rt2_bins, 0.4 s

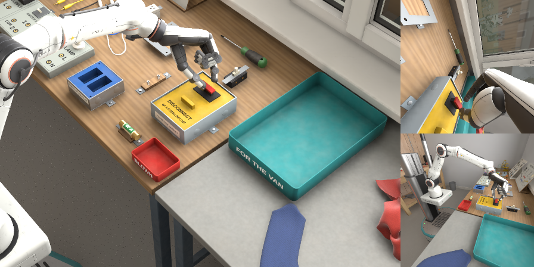R 778 -64 105, -2 -68 -73, 100 -9 5, 8, tips 22 45 176, 22 87 178, 9 62 105, -14 57 94, -30 55 85. Base. Camera -127 -1044 1394, 44 49 -75, 75 -67 0

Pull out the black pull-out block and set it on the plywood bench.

0 128 128 111 128 128 128 239 128 128 128 128 128 128 128 128 128 128 128 128 128 128 128 128 128 128
